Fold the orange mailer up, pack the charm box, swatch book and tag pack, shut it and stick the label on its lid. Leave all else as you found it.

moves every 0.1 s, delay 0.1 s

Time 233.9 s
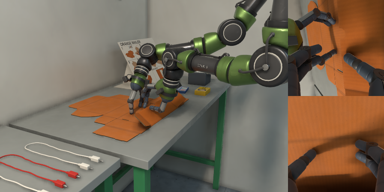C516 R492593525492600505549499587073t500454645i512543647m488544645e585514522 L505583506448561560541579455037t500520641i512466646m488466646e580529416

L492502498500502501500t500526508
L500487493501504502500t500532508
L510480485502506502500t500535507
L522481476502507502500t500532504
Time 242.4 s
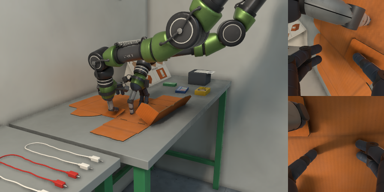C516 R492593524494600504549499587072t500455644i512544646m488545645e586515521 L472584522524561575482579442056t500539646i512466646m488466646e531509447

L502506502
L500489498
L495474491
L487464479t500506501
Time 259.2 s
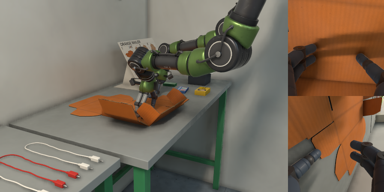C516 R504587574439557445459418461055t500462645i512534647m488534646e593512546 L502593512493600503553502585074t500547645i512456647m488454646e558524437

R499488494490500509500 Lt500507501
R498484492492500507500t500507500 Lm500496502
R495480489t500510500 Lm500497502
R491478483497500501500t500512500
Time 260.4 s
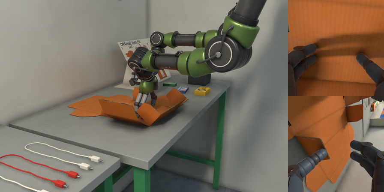C516 R493574555442560446456420459046t500471645i512534647m488534646e592515537 L502593512493600503553502585075t500547645i512456647m488455647e558524437

R482529473501500499500t500491501 Lt500503500m500500501
R487533479 Lt500497500i500503500m500504500
R491533485t500496500 Lt500492500i500506500m500507500
R495523491t500498500 Lt500491500m500508500
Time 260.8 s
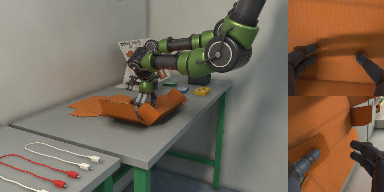C516 R487584547442562446455421458056t500461646i512534647m488534646e587513534 L502593512493600503553501585074t500546645i512457647m488454646e558524437

R499511496t500498500 Lt500493500i500503500m500508501
R502494500 Lt500495500i500499500m500507501
R505478505t500491501 Lt500498501i500498500m500507501
R511466516 Li500497500m500507501
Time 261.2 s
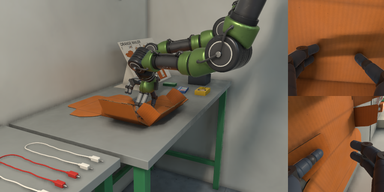C516 R487585546443562447455422457052t500465645i512534647m488534646e585512534 L502593512493600503553501585071t500544644i512461647m488451646e558524437

R517461527 Lt500499501i500497500m500506501
R525464539 Lm500505501
R531471546t500503500
R540482546499500500500t500504500 Lt500499501m500504501
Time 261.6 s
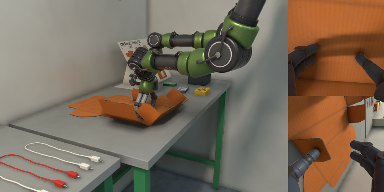C516 R493573556442562447455421458057t500460646i512534647m488534646e591515535 L502593512493600503553501585073t500545645i512458647m488453645e558524437

R548494542499500501500t500504500 Li500499500
R556508534498500501500t500503500
R560517528498500502500
R563524524 Li500499500
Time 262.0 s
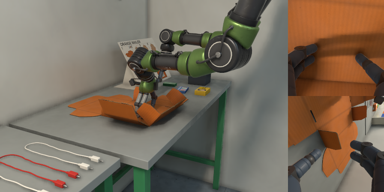C516 R509572569442560446456420459053t500464646i512534647m488534646e599518539 L502593512493600503553501585073t500545645i512458646m488453645e558524437

R564526522499500502500
R564527522499500501500
R560525520498500501500
R542518514499500501500
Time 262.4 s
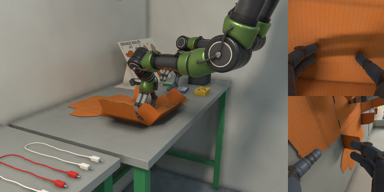C516 R531580577440558445457419460052t500464646i512534647m488534647e612523537 L502593512493600503553501585074t500545645i512457646m488453645e558524437

R523510507
hold
hold
hold
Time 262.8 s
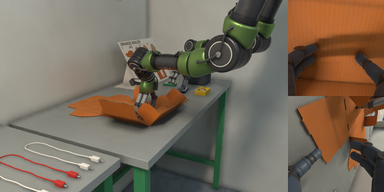C516 R539583580440557444458418461052t500464646i512534647m488534647e616524536 L502593512493600503553501585074t500545645i512457646m488452645e558524437

hold
R497510498
R494518496500499500500
R493517494 L504513497
R493510493
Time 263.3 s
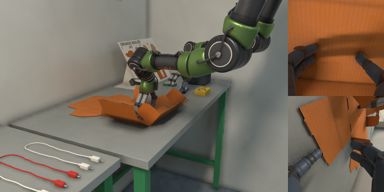C516 R538587579440557444458418461052t500464646i512534647m488534646e616524536 L502593512493600503553501585073t500545645i512457646m488452645e558524437

R493504491
R494502490t500498500
R496501492t500497500
Rt500497500
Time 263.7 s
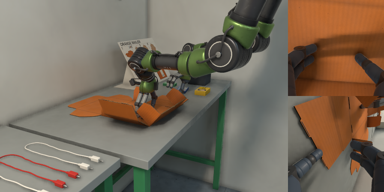C516 R536588577440558445458418460051t500466645i512534647m488534646e615524536 L502593512493600503553501585073t500544645i512457646m488451645e558524437

R498499495496500503500
R500495496493500506500t500498501
R500491497491500508500
R500489497491500508500t500501501
